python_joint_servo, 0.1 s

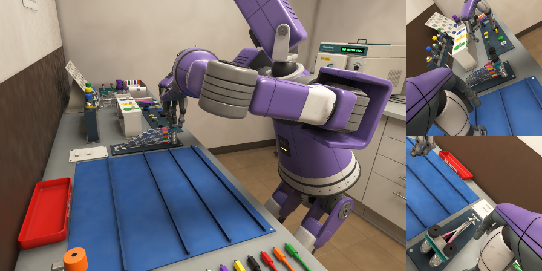R joints -21 57 80 117 96 -90 -20, 295 -477 168, 0 1 -100, 95 32 0, 38, tips 15 11 124, 15 82 125, 6 44 74, -10 40 66. L joints 128 6 -88 108 83 -57 33, 351 -197 177, 0 0 -100, -25 97 0, 31, tips 15 -24 125, 24 -70 126, 7 -70 126, -10 -41 66. Torso joints 428. Base. Camera 596 607 462, -37 -85 -37, -92 39 3
right.servo_j([-0.363, 1.003, 1.401, 2.042, 1.677, -1.564, -0.350])
right.gripper.move(0.038)
right.move_thumb(0.015, 0.011, 0.124)
right.move_index(0.015, 0.082, 0.125)
right.move_middle(0.006, 0.044, 0.074)
right.move_ring(-0.010, 0.040, 0.066)
left.servo_j([2.227, 0.099, -1.537, 1.884, 1.442, -0.999, 0.573])
left.gripper.move(0.031)
left.move_thumb(0.015, -0.024, 0.125)
left.move_index(0.024, -0.070, 0.126)
left.move_middle(0.007, -0.070, 0.126)
left.move_ring(-0.010, -0.041, 0.066)
torso.move(0.428)
base.move(0.000, 0.000, 0.000)

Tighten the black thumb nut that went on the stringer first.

right.servo_j([-0.351, 1.049, 1.457, 1.923, 1.702, -1.635, -0.435])
right.move_thumb(0.016, 0.010, 0.124)
right.move_index(0.015, 0.083, 0.125)
right.move_middle(0.006, 0.044, 0.075)
left.gripper.move(0.032)
left.move_middle(0.006, -0.070, 0.125)
